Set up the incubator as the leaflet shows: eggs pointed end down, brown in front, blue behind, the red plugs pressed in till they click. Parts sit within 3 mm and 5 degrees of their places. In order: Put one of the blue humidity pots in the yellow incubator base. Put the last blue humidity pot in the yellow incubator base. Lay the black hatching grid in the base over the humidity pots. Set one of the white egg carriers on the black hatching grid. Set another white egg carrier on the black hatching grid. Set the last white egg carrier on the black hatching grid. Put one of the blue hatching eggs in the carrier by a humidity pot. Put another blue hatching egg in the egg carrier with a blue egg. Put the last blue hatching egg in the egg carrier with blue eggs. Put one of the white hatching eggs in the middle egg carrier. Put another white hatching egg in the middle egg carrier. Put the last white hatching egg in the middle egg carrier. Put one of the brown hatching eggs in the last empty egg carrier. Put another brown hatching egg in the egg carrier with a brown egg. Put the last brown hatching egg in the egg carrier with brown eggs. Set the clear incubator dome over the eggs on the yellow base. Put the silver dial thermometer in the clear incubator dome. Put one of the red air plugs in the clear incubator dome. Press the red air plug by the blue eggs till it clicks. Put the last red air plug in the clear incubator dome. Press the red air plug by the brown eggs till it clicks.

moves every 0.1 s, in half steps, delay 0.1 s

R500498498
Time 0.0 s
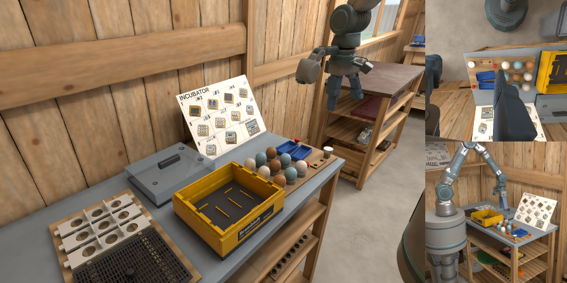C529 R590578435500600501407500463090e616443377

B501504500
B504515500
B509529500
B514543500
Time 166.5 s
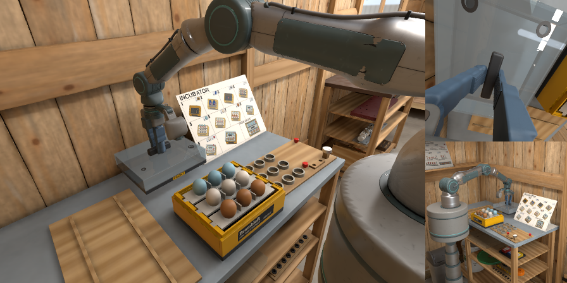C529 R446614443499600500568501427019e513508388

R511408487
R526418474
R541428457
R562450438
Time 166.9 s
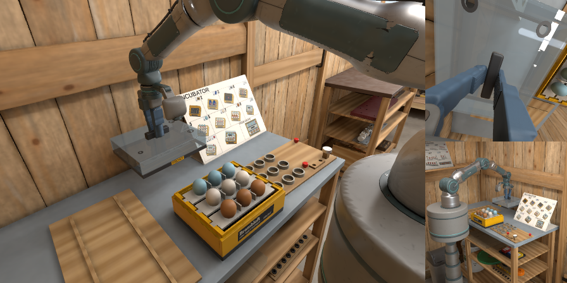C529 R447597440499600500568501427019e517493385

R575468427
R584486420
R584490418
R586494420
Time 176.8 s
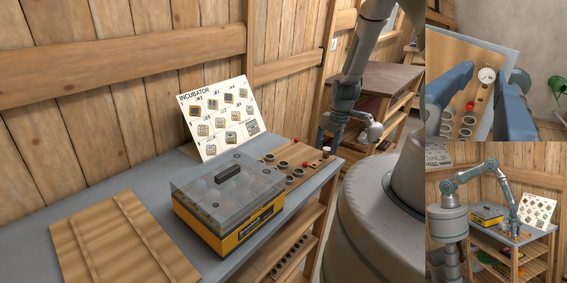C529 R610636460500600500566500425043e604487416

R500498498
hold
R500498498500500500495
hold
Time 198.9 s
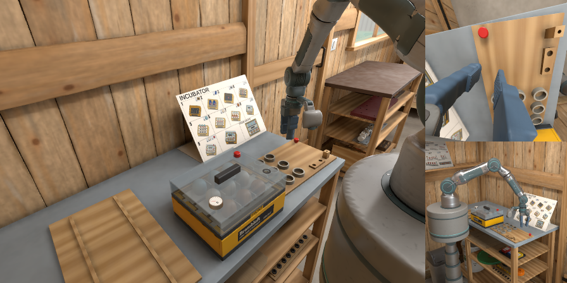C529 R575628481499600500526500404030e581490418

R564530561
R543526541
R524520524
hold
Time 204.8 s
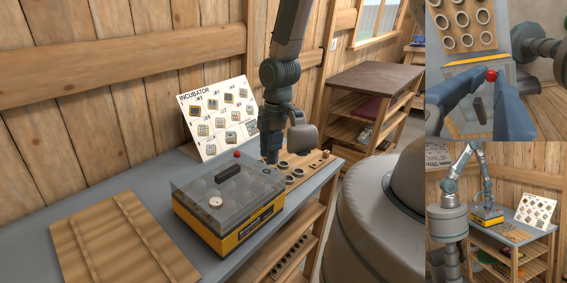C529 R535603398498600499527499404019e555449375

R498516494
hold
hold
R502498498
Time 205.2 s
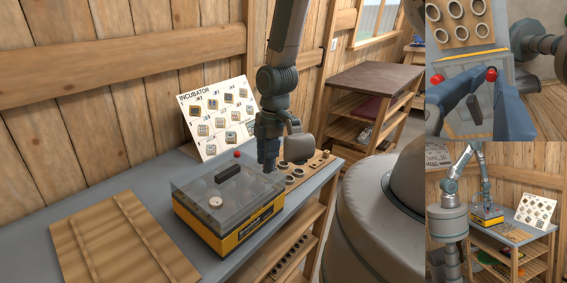C529 R534607396497600498527499404019e552451376

hold
hold
hold
R504500500
hold
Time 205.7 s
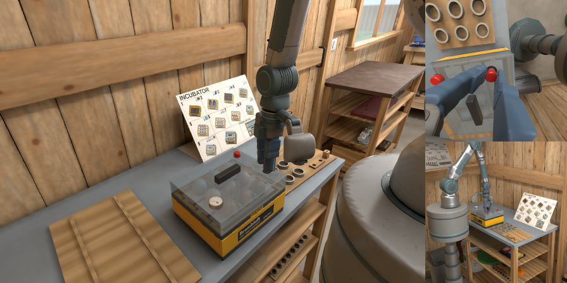C529 R534607396497600498527499404019e552451376

hold
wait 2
R502502498
R502506498
R502508500
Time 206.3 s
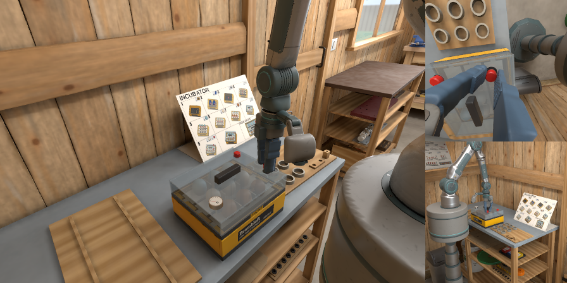C529 R534607396497600498527499404019e551451377

R502512500
R502516500
R502520500
R502522498
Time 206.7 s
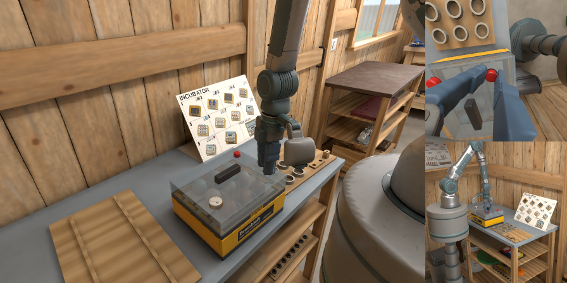C529 R534610396497600498527499404019e550453378

R500520498
hold
hold
R500510498
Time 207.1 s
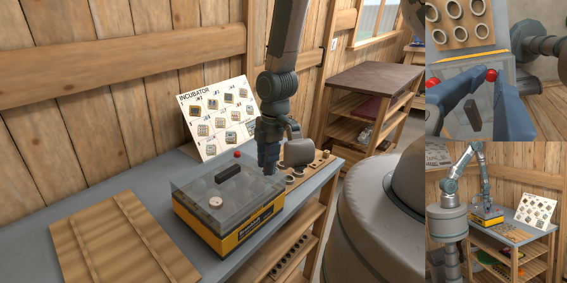C529 R534610396498600499527499404019e550454379

R500500498498500502510
R500498498
hold
hold
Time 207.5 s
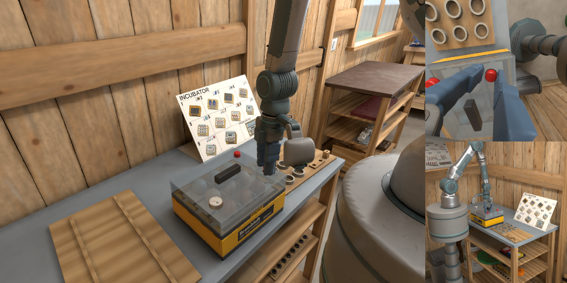C529 R534610396498600498527498404030e550453378

R502496500
R502490498
R502482498
R500474498
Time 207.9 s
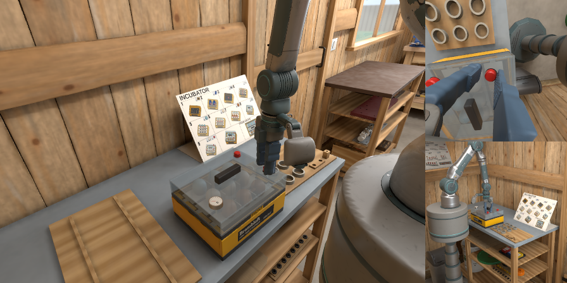C529 R534609396497600498527499404030e550453378

R500474502
R497482514504500498500
R494494524504500496500
R494502522504500496500
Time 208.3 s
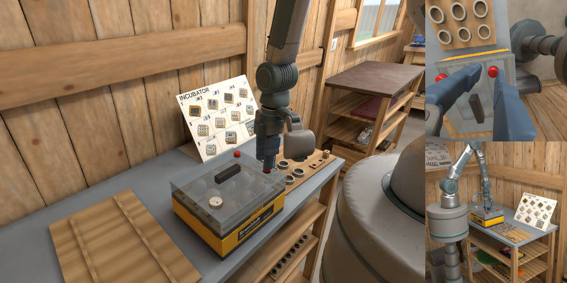C529 R533605398498600499527500404030e553450375

R497508512
R502516500
R502520498
R502518498
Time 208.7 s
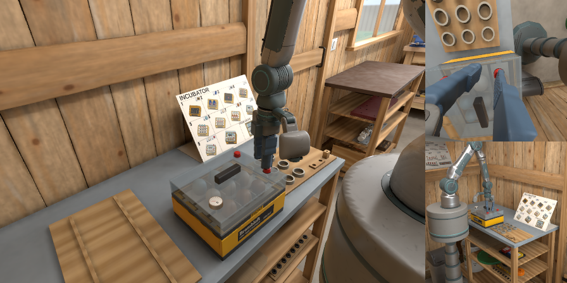C529 R533607400499600500527500404030e551452377

hold
hold
R502500500
R502482500
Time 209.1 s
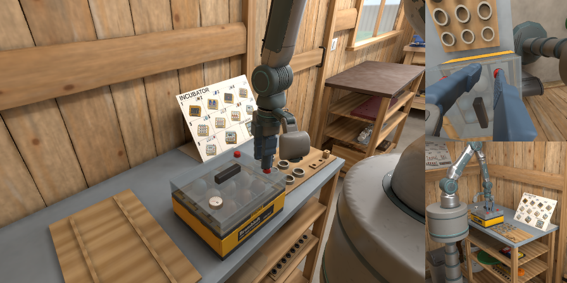C529 R533607400499600500527500404030e551452377

R502454500
R502428496500500500540
R502412494
R502408496
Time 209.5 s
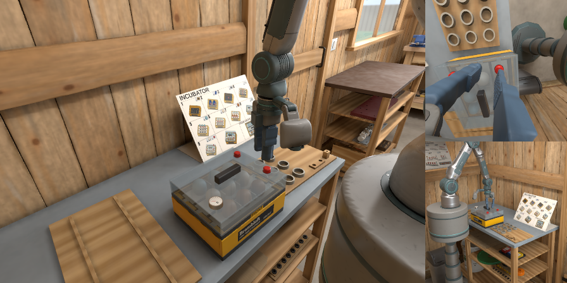C529 R533597400499600500527500404030e555447372

R502410500
R502418500
R502438500
R500460498
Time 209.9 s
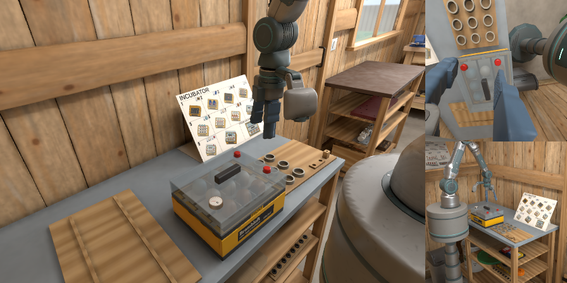C529 R533580400499600500527500404070e565438359

R500480500
hold
hold
hold
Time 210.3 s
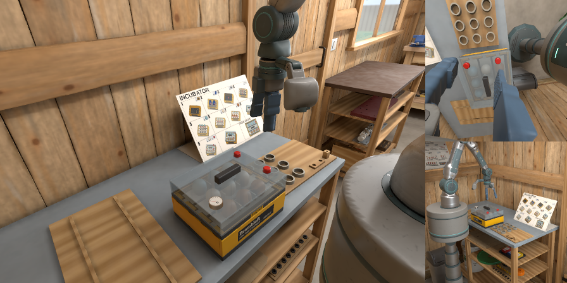C529 R533576400499600500527500404070e568436355

hold
hold
R502498496
hold
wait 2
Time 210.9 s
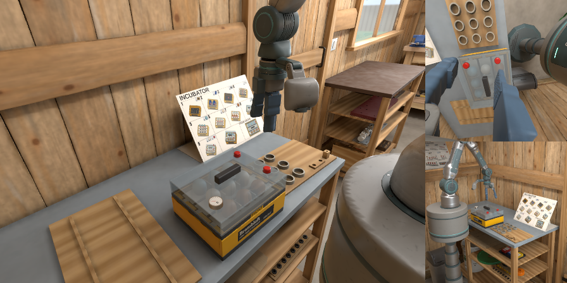C529 R533577399499600500527500404070e568436355

hold
hold
hold
hold
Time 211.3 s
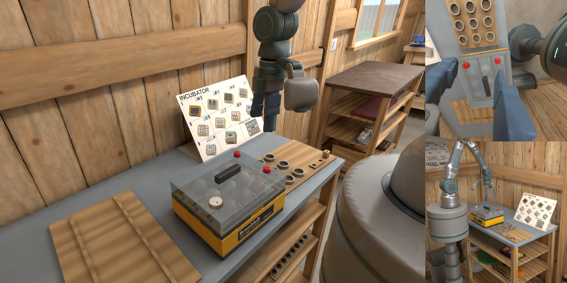C529 R533577399499600500527500404070e568436355

hold
hold
hold
hold
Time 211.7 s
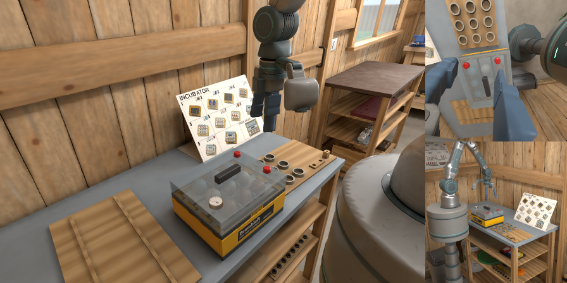C529 R533577399499600500527500404070e568436355

done
